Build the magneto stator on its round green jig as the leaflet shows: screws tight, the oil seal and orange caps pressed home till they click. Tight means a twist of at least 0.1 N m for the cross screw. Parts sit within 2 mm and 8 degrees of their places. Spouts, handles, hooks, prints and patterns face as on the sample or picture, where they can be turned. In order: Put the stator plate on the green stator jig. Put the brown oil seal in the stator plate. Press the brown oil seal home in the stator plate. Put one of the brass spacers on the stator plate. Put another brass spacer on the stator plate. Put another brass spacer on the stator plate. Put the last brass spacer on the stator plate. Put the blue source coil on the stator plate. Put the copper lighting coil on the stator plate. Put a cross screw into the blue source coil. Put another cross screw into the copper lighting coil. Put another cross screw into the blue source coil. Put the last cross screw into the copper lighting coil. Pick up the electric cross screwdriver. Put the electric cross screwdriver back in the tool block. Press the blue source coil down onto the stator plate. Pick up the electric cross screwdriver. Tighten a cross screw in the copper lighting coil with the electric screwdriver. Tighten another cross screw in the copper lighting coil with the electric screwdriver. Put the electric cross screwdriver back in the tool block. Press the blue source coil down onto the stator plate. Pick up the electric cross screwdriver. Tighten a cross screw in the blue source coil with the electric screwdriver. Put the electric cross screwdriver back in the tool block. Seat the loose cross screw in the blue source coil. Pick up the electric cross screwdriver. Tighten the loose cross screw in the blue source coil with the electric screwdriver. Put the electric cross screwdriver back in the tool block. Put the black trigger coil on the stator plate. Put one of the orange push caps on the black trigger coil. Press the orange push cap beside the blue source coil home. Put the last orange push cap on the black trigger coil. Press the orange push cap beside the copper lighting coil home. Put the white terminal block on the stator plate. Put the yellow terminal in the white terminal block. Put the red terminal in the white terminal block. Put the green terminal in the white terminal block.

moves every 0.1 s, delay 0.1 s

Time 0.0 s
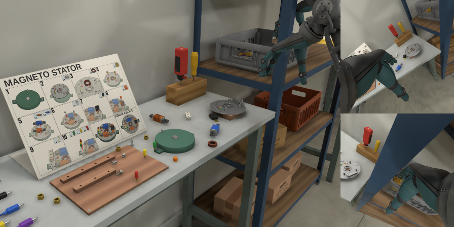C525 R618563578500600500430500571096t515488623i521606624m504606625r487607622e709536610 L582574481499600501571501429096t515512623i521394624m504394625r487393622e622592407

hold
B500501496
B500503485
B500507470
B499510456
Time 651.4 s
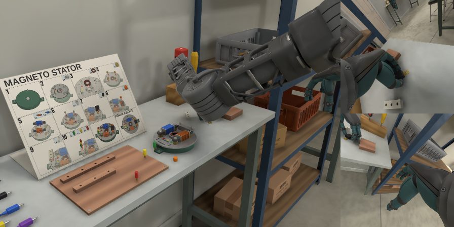C525 R624606507500600500474500597086t515496625i524597625m506598625r490540566e714538517 L532628530501600501406501466026t515474624i524432625m506433625r490460566e521573438

Li500503501m500505500
Lt500496500i500504500m500506500
Lt500500499i500507499m500500499
Lt500496499i500502499m500502499
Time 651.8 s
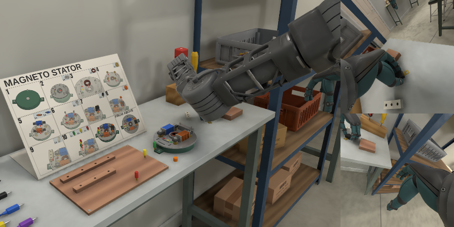C525 R624606507500600500474500597086t515496625i524597625m506598625r490540566e714538517 L532628530501600501406501466021t515472625i524436626m506437626r490460566e521573438

Lt500491498i500502499m500504498r500500499
Lt501486497i499503499m500506498r500500497
Lt501486497i499505499
Lt501488497r500500497
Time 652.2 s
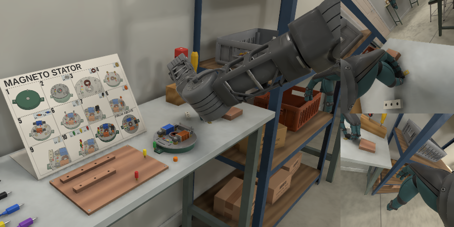C525 R624606507500600500474500597086t515496625i524597625m506598625r490540566e714538517 L532628530501600501406501466020t515471625i524436625m507436625r490460564e521573438

Lm499507498r500500497
Li499506498
Lr500500497
L500494500
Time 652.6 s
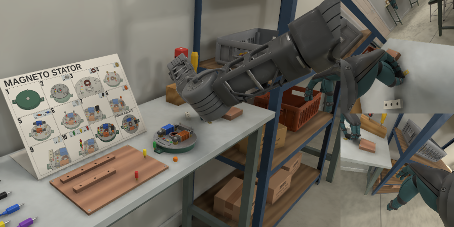C525 R624606507500600500474500597086t515496625i524597625m506598625r490540566e714538517 L532628530501600501406501466019t515471625i524436625m506437626r490460561e521573438

L500484500r500499497
L498474498500499500500
L496468494500498500500
L492468487500495500500r500499498
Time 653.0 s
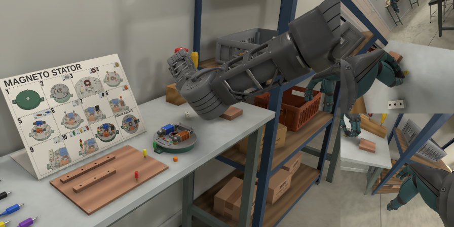C525 R624606507500600500474500597086t515496625i524597625m506598625r490540566e714538517 L532620529501600501406501465019t515471625i523436625m506437626r490459558e518571435

L487471480500492500500
L482478472499489500500
L477487465499487500500
L475494460500485500500r500499500e479481447
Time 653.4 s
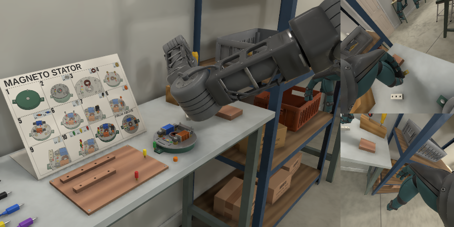C525 R624606507500600500474500597086t515496625i524597625m506598625r490540566e714538517 L526609520500600501411500454019t515471625i523436625m506437626r490458556e510567421

L473498457500484499500
L473501457500484499500
L474504459500485500500
L481508468500488500500e490460465
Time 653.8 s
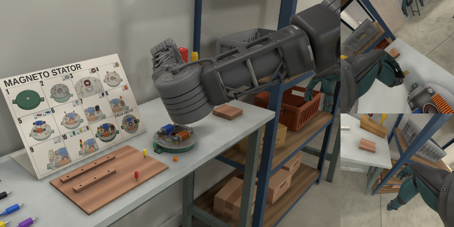C525 R624606507500600500474500597086t515496625i524597625m506598625r490540566e714539517 L514608502500600501425501434019t515471625i523436625m506437626r490457556e503553397

L489515482e495477484
L496516494500498500500e500497496
L500509499e501503499
hold
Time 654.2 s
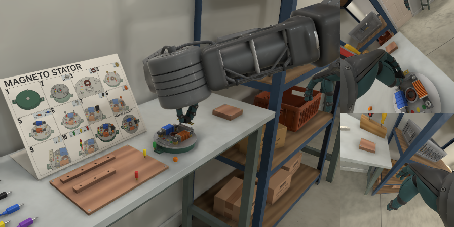C525 R624606507500600500474500597086t515496625i524597625m506598625r490540566e714538517 L510614496500600501430501428019t515471625i523436625m506437626r490457556e502548393

L499500499499500500500
hold
hold
hold
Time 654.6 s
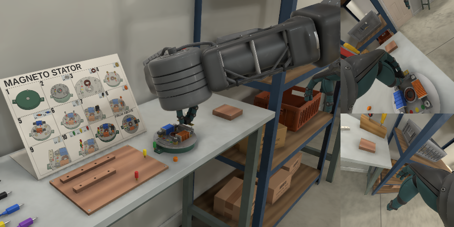C525 R624606507500600500474500597086t515496625i524597625m506598625r490540566e714538517 L510614495500600501430500428019t515471625i523436625m506437626r490457556e501548393

hold
hold
L501502501501503500500
L501503501501505500500
L501503501
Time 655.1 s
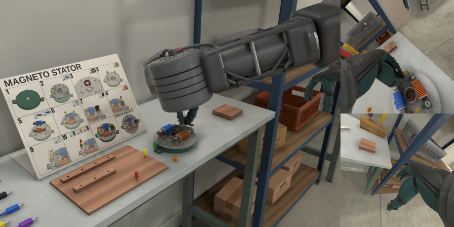C525 R624606507500600500474500597086t515496625i524597625m506598625r490540566e714538517 L510614495500600501428501431019t515471625i523436625m506437626r490457556e502550394

L500503501
L500503500
L500504500
L500505500
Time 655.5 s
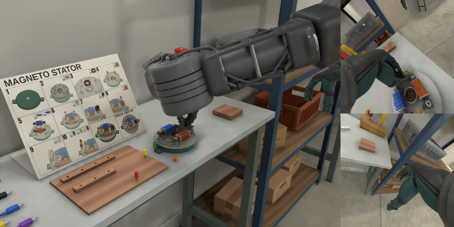C525 R624606507500600500474500597086t515496625i524597625m506598625r490540566e714538517 L510616496500600501427501431019t516471625i523436625m506437626r490457556e502551394

L500505500
L500503500t499488497
hold
hold
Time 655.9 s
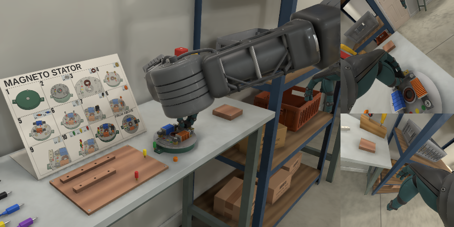C525 R624606507500600500474500597086t515496625i524597625m506598625r490540566e714538517 L510617496500600501427501431019t515471625i523436625m506437626r490457556e503552394

hold
Lt500494499i500502500m500503499
L500500500500501500500t501500500i500500501m500501500
Lt500502500i500498500m500498500
Lt500504500i500496500m500496500
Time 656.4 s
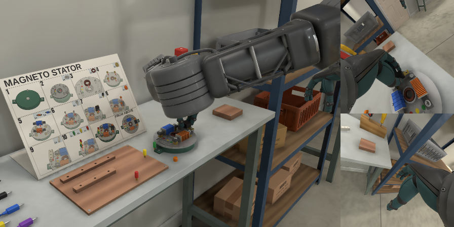C525 R624606507500600500474500597086t515496625i524597625m506598625r490540566e714538517 L510617496500600501427501432022t516473625i524435626m506436626r490457556e503552394

Lt500505499i500494499m500493499r500501502
Lt500503500i500496500r500501505
Lt500501500m500497500r500501505
Lr500501506
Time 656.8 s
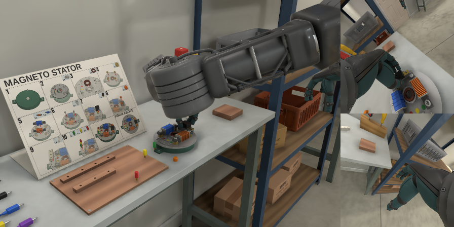C525 R624606507500600500474500597086t515496625i524597625m506598625r490540566e714538517 L510617495500600501427501432032t515477625i524430626m506430625r490458560e503552394

Lt500499500m500501500r500501505
Lr500501504
L500497500
L500491500
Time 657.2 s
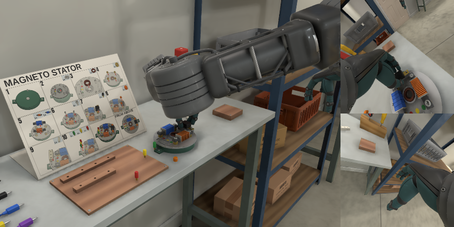C525 R624606507500600500474500597086t515496625i524597625m506598625r490540566e714538517 L510617496500600501427501432031t515476625i524430626m506430625r490460566e503552394

L500486500
L499486500
L500490500
hold
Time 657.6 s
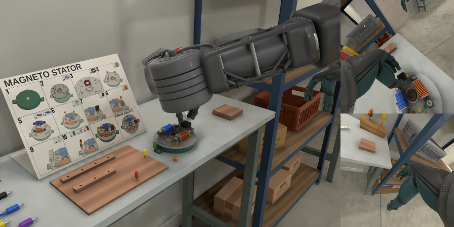C525 R624606507500600500474500597086t515496625i524597625m506598625r490540566e714538517 L510612496500600501427501432031t515476625i524430626m506430625r490460566e502549394

L500499500
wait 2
Lt499501500i500499500m500501500
Lt499508501i499490502m500509494
Lt499521501i496477501m499522478
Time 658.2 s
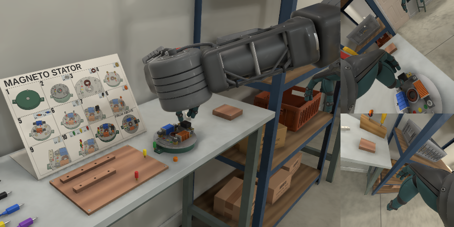C525 R624606507500600500474500597086t515496625i524597625m506598625r490540566e714538517 L510611496500600501427501432033t515478625i523427626m506433624r490460566e502549394

Lt500530499i496470499m500522463
Lt501528497i495475496m501513461
Li495487496
Lm500502490
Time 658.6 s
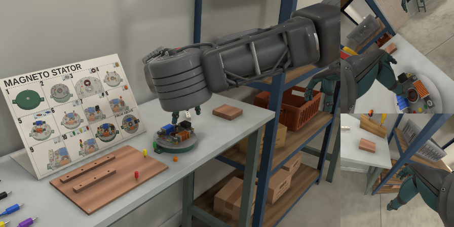C525 R624606507500600500474500597086t515496625i524597625m506598625r490540566e714538517 L510611496500600501427501432069t515510624i517398625m506455580r490460566e502549394

Lm500501494
Lm500501496
hold
hold
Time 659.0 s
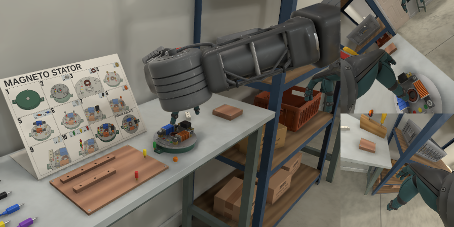C525 R624606507500600500474500597086t515496625i524597625m506598625r490540566e714538517 L510611496500600501427501432070t515512623i516399625m506456574r490460566e502549394

hold
L499496496501499501500t500485501i500510500
L498493493t500484501i500511500
L496491490502500502500t500486501i500510500
L499491492t500488500i500510500e494461496
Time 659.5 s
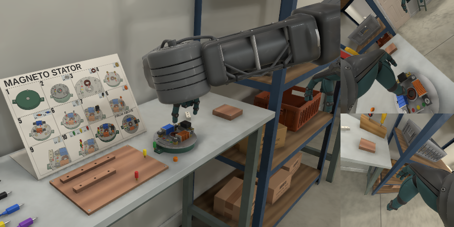C525 R624606507500600500474500597086t515496625i524597625m506598625r490540566e714538517 L509609493498600503427501432049t516497624i516410625m506456574r490460566e500541391

L501494490502501502500t499486500i499512500e493439502
Re500501500 L497497485503500503500t500487500i500511500e497432505
L493499480504499504500t500489500i500511500e503440500
L493499477505498504500t500491500i500512500
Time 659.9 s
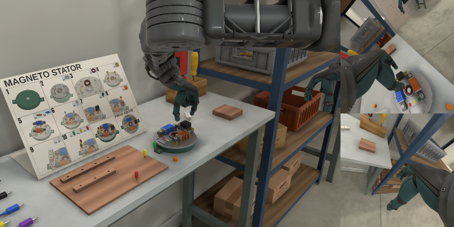C525 R624606507500600500474500597086t515496625i524597625m506598625r490540566e714539517 L508607488493599508427500432027t515482625i515423626m506456574r490460566e499516392

L495501475505499504500t500492500i500508500
L495500475505499505500t500498500i500507500
L495501475505499505500t500497500
L495502475504499505500t500497499i500505499e508492479
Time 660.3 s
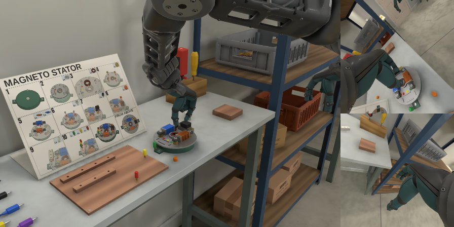C525 R624606507500600500474500597086t515496625i524597625m506598625r490540566e714539517 L506607477486598515428500430016t515476625i515433626m506457574r490460566e503504387

L496503476504500505500t501487497i502513496m500500498r500500498e508497476
L497504478504500504500t500498500i499500500m500499500r500500501e508499476
L497507479504500504500i499496501m500500501r500500501e507502479
L496509481504500504500m500500501e506507481
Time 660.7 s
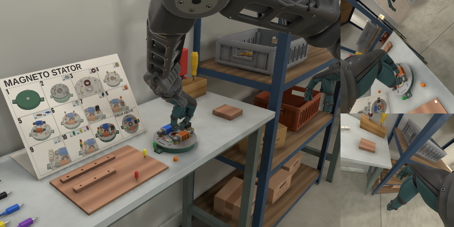C525 R624606507500600500474500597086t515496625i524597625m506598625r490540566e714539517 L503609468479595521429500430010t515471624i515436625m506456574r490460566e506504377

L497511483503500503500e505508483
L498512485503500503500e505510484
L498512487502500503500e504511486
L498514491502500502500e502513490
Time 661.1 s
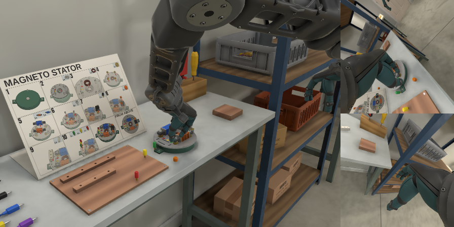C525 R624606507500600500474500597086t515496625i524597625m506598625r490540566e714539517 L502614461475593525429500430012t515473624i515434625m506456574r490460566e508508370

L499515494e500514494
L499515495501500501500e500514495
L499514496e500513495
L500513498e499511498
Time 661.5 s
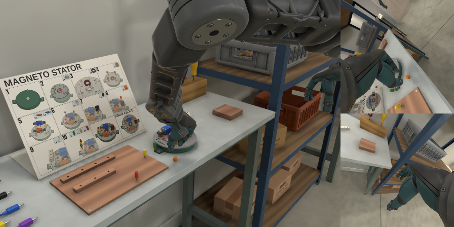C525 R624606507500600500474500597086t515496625i524597625m506598625r490540566e714539517 L501620459473592527429500429012t515473624i515434625m506456574r490460566e508514367

L500511499e498510502
L500511499
L500509500
hold
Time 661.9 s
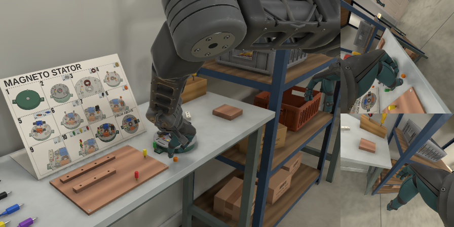C525 R624606507500600500474500597086t515496625i524597625m506598625r490540566e714539517 L501625459473593527429500429012t515473624i515434625m506456574r490460566e507518368

L500501500
hold
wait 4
L500504501
L500507502501499501500
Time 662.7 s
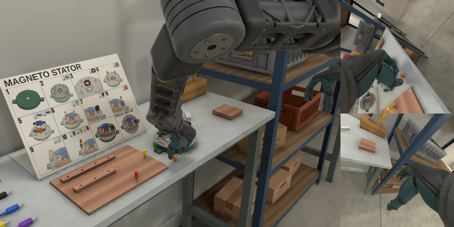C525 R624606507500600500474500597086t515496625i524597625m506598625r490540566e714539517 L501626459473593527429500429012t515473624i515434625m506456574r490460566e507518368

L500508502
L500507501500500500500e499507500
L499504501e500507499
Le500504500
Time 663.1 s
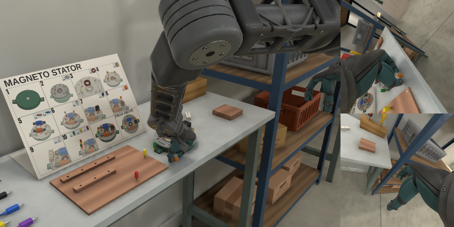C525 R624606507500600500474500597086t515496625i524597625m506598625r490540566e714539517 L501628460473592527430500429012t515473624i515434625m506456574r490460566e507521369

hold
hold
Lt500494500i500505500
hold
Li501506500
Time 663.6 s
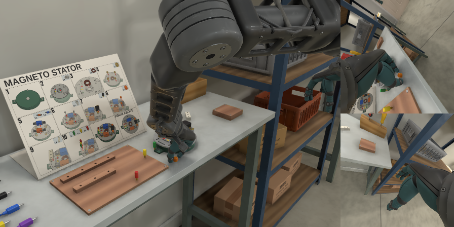C525 R624606507500600500474500597086t515496625i524597625m506598625r490540566e714539517 L501628460473592527430500429009t515470624i515436626m506456574r490460566e507521369

Lt500495500i501506500
Lt500496500i501506500
Lt500496500i501506500
Lt500498499i500504498m500500499r500500499
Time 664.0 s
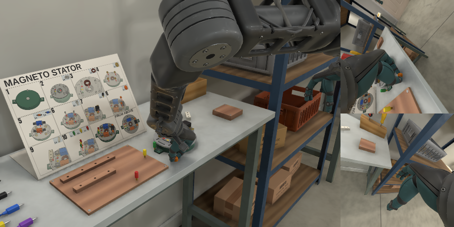C525 R624606507500600500474500597086t515496625i524597625m506598625r490540566e714539517 L501628460473592527430500429002t515466625i516441626m506456574r490460566e507521368

Lm500500498r500500498
Lm500500497r500500497
Li500502499
hold
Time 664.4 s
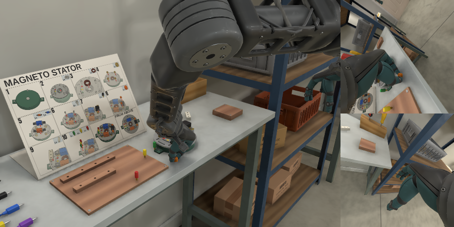C525 R624606507500600500474500597086t515496625i524597625m506598625r490540566e714539517 L501628460473592527430500429002t515467624i516442625m506456572r490460564e507521368

hold
L500490500
L501479501
L500471505
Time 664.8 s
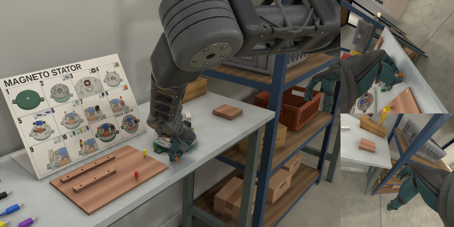C525 R624606507500600500474500597086t515496625i524597625m506598625r490540566e714539517 L501626460473592527430500429002t515466624i516442625m506456571r490460563e508519367

L501469510
L502470519
L503475528
L504483538500499500500
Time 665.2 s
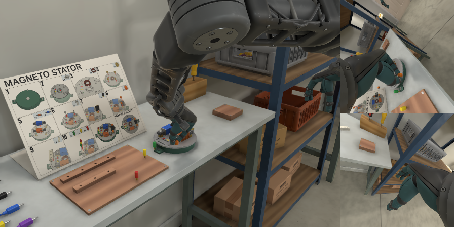C525 R624606507500600500474500597086t515496625i524597625m506598625r490540566e714539517 L502613465472592527429500429002t515466624i516442625m506456571r490460563e508514368

L505490544t501496499m500500499r500500499
L506496547
L506499548
L506501547
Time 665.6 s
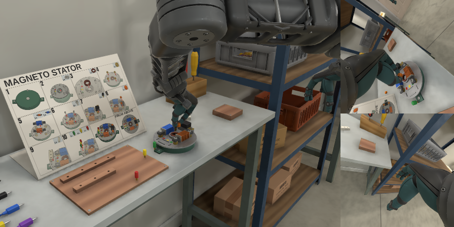C525 R624606507500600500474500597086t515496625i524597625m506598625r490540566e714539517 L504609484472592527430500429002t515466624i516442625m506456571r490460562e501519381

L505504543
L503510528
L502515513
L501512503
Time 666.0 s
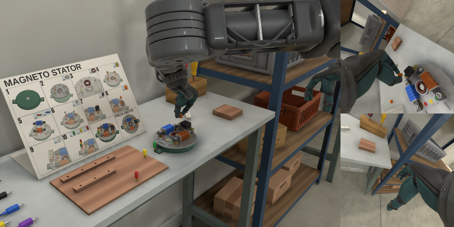C525 R624606507500600500474500597086t515496625i524597625m506598625r490540566e714539517 L506612499473592527430500428002t515466624i516442625m506456571r490460562e499529391

hold
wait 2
L500500500
hold
hold
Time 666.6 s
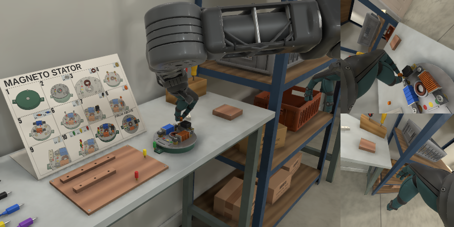C525 R624606507500600500474500597086t515496625i524597625m506598625r490540566e714539517 L506614500473592527430500428002t515466624i516442625m506456571r490460562e499529391

L500501500500500501500
L499502500
L499503500
L500503500
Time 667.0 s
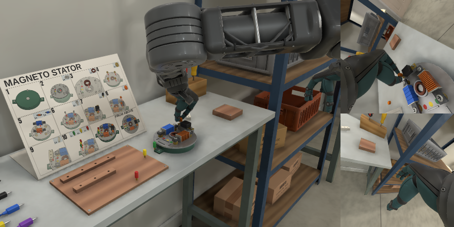C525 R624606507500600500474500597086t515496625i524597625m506598625r490540566e714539517 L506615500472592527430500428002t515466624i516442625m506456571r490460562e499530391

L500504500
L500504500
L500503500
hold
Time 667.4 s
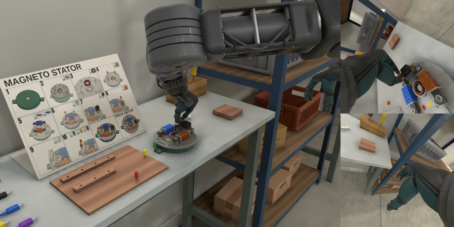C525 R624606507500600500474500597086t515496625i524597625m506598625r490540566e714539517 L506616500472592527430500428002t515466624i516442625m506456571r490460562e499530392

hold
hold
Lt500499500i500501500
Lt500499500i500501500
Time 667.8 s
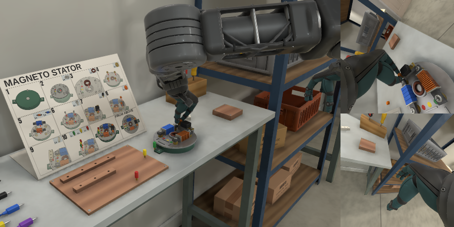C525 R624606507500600500474500597086t515496625i524597625m506598625r490540566e714539517 L506616500472592527430500428002t515466624i516441625m506456571r490460562e499530392

Lt500502500i500498500
L500499500t500504500i499496500
L500494500t500504500i499495500
L500490501499500499500m500500501r500500501
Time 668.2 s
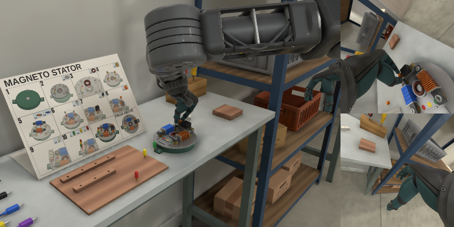C525 R624606507500600500474500597086t515496625i524597625m506598625r490540566e714539517 L506615500472592527430500428008t515470625i515438625m506456571r490460562e499530392

L501492504495500495500m500500502r500500502
L502496506491500490500r500500503
L503498508489500488500i500499500m500500502
L503499508488500487500
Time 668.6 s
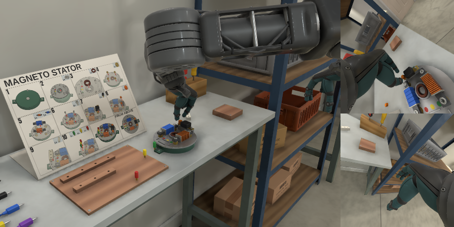C525 R624606507500600500474500597086t515496625i524597625m506598625r490540566e714539517 L507613501483597516430500428010t515471625i515436626m506456573r490460565e498533396

L503499508487500487500r500500501
L503499507488500488500m500500501
L503501504493500493500
L501504501
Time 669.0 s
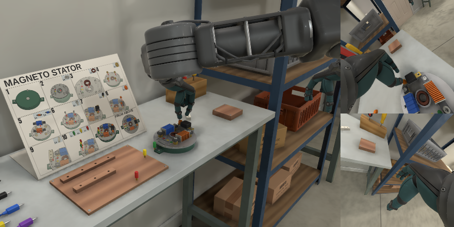C525 R624606507500600500474500597086t515496625i524597625m506598625r490540566e714539517 L509613504499600501430501429010t515471625i515435626m507456574r490460566e499539403

L500507499
L500508500500500500500
L500510500
L501512499
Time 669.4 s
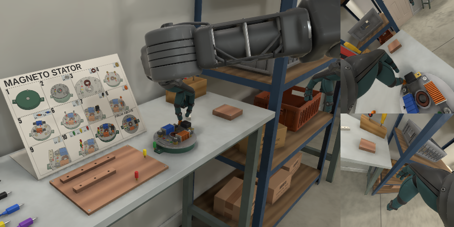C525 R624606507500600500474500597086t515496625i524597625m506598625r490540566e714539517 L509614504499600501430500428010t517471624i515435626m507456574r490460566e499540404

L502514498t497500500
L503516498t496501500
Lt495501500
Lt494501501
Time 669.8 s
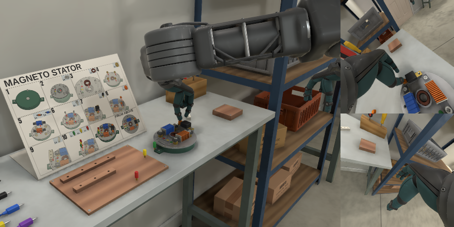C525 R624606507500600500474500597086t515496625i524597625m506598625r490540566e714539517 L508615504499600500430499428010t519470623i515435626m507456574r490460566e499540404

Lt493502501
Lt492502501
Lt491502501
L504514497t491502501
L503509498t490502501
L503503498
